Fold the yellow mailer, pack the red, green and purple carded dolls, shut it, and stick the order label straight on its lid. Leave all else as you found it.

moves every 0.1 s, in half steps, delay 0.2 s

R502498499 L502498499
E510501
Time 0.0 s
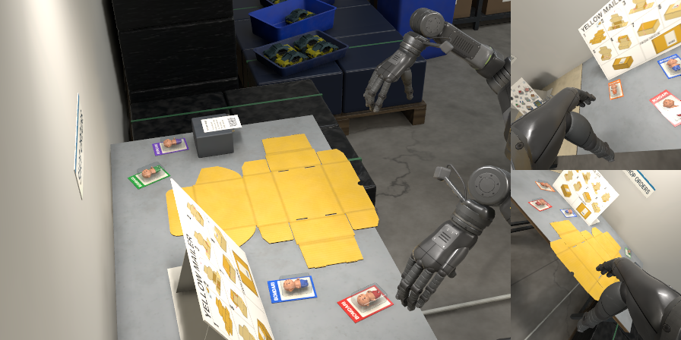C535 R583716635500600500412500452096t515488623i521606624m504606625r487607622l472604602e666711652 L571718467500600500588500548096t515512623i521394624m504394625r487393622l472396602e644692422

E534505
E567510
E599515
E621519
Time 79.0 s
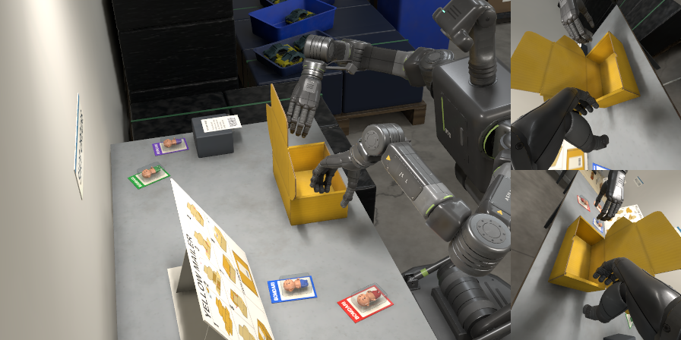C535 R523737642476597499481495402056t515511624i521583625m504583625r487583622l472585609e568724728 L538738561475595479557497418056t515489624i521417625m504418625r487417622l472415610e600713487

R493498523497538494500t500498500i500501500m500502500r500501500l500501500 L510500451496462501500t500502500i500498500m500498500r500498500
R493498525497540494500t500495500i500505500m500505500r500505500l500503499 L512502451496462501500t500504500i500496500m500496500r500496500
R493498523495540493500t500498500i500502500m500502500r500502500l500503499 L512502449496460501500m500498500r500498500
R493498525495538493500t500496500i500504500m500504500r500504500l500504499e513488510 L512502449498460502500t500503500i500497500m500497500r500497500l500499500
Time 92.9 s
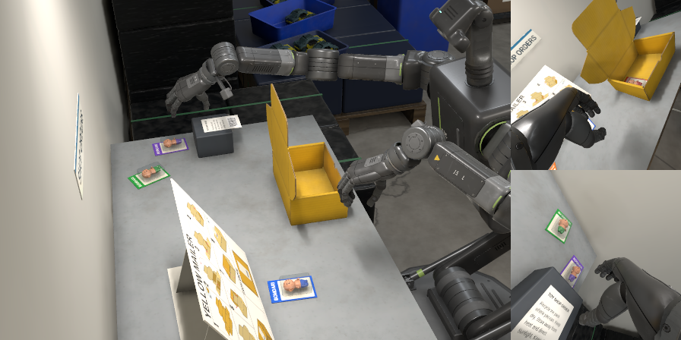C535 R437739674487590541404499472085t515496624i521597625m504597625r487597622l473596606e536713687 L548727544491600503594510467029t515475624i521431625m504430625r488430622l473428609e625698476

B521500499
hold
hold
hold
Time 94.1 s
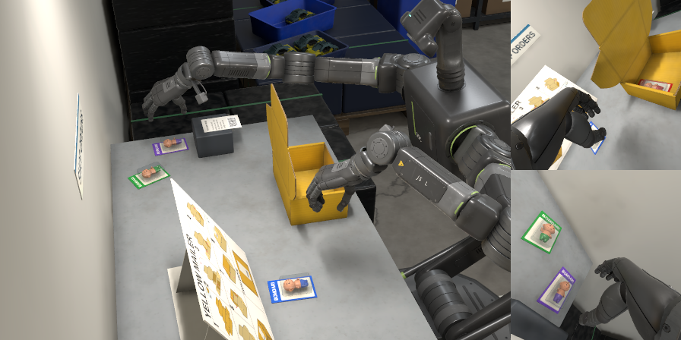C535 R422740671487590542404499472085t515496624i521597625m504597625r487597622l473596606e523713685 L533728542491600503594509466030t515475624i521431625m504430625r488430622l473428609e611698473

R502534500i500499500m500499500
R504570502502500498500t500503500i500498500m500498500l500499500
R504592502t500504501m500499500r500498500
R502588502500500500500t500502500m500498500r500499500l500501499
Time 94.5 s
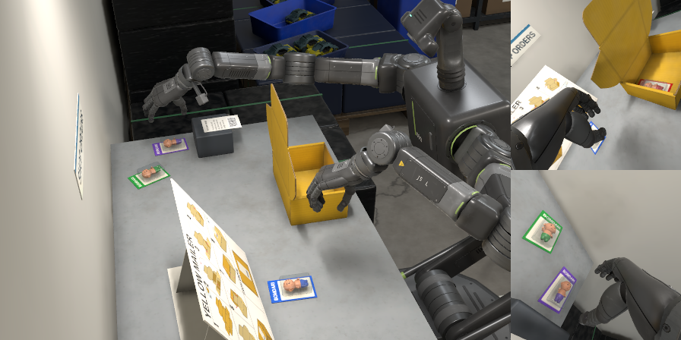C535 R422742671487590542404499472085t515497624i521597625m504597625r487597622l472597606e523715686 L533728542491600503594509466030t515475624i521431625m504430625r488430622l473428609e611698473

R502570500t500503500i500499500m500499500r500498500l500500501
R502550500t500507500i500496500m500498500r500498500l500499501
R502528500t500499500i500499500m500499500
R502516500t500498500i500499500m500498500
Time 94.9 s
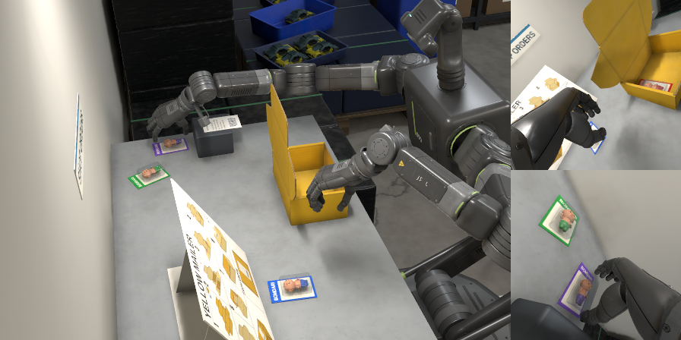C535 R422760672488590542404500473079t515501625i521595625m504595625r487595622l472596606e524724687 L533728542491600503594509466030t515475624i521431625m504430625r488430622l473428609e611698473

R502504500t500497500
hold
hold
Rt500501500i500498500m500498500r500498500l500498501
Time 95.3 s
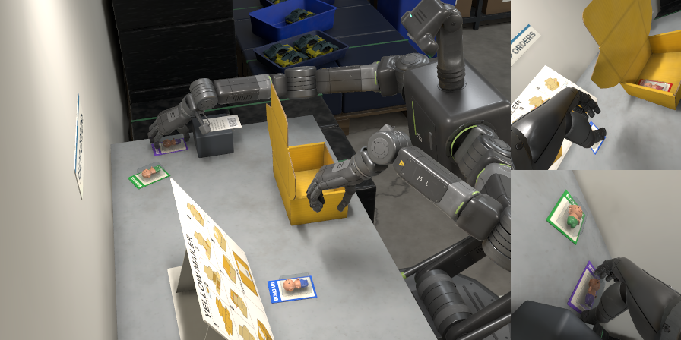C535 R422765672488590542404500472077t515501625i521593625m504593625r487594622l473595607e524726686 L533728542491600503594509466030t515475624i521431625m504430625r488430622l473428609e611698473

Rt500506500i500492500m500492500r500493500l500493502
Rt500504500i500499500m500498500l500493502
Rt500505500i500498500m500499500r500494500
Rt501509500i500496500m500499500r500496500l500498500
Rt501511500i500494500m500497500r500499500
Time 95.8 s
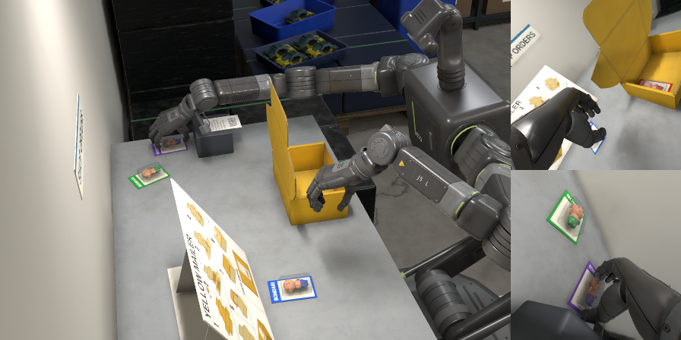C535 R422765672488590542404500472069t515504625i521588625m504588625r487588622l473588609e524726686 L533728542491600503594509466030t515475624i521431625m504430625r488430622l473428609e611698473

Rr500499500
Rt500511500i500493500m500496500r500498500l500498500
Rm500495500
Rl500498500
hold
Rm500497499
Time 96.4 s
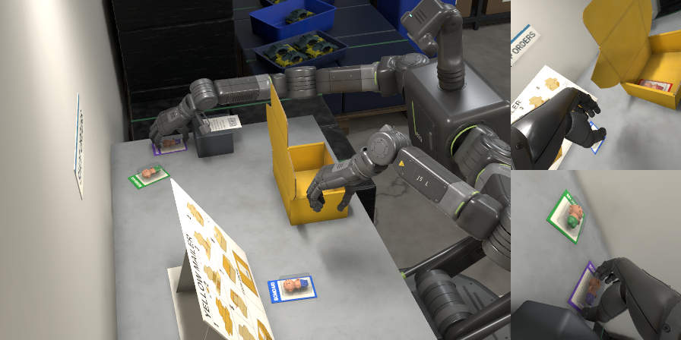C535 R422765672488590542404500472065t515507625i521587625m504587626r487587622l473584609e524726686 L533728542491600503594509466030t515475624i521431625m504430625r488430622l473428609e611698473

R502476500
R502434500
R504398500
R506384501e492442497
R524396499e500454514
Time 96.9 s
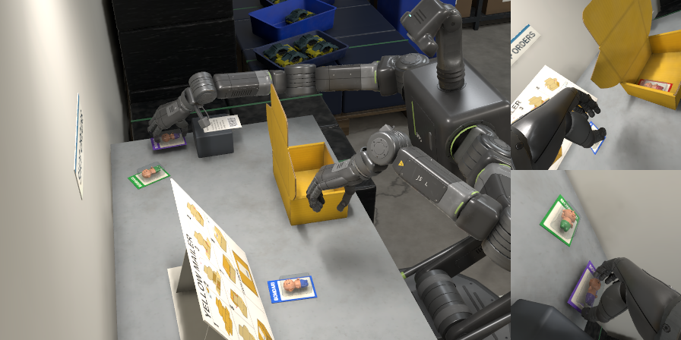C535 R422757672488590542404500473065t516507625i521587625m504587625r487587622l473584609e524723686 L533728542491600503594509466030t515475624i521431625m504430625r488430622l473428609e611698473

R559422497e514478548
R589454494500502500500 L502498502
R607480495t499511499m500497500r501498500
R614494493500502498500
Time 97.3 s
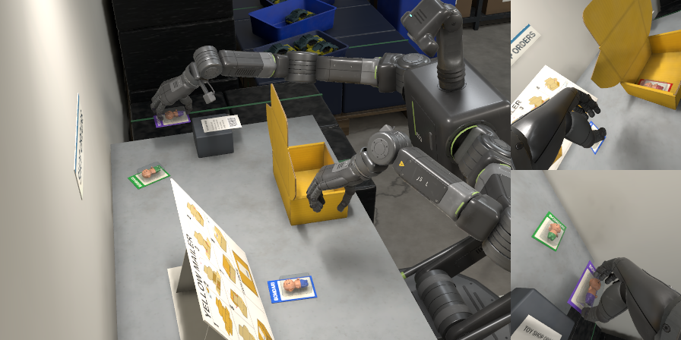C535 R430738671487590542404500472065t516507625i521587625m504587625r487587622l473584609e525715691 L533728541491600503594509466030t515475624i521431625m504430625r488430622l473428609e611698473

R616498492
R616498492498504498500
R614498491e536504553
R614498491e535498546
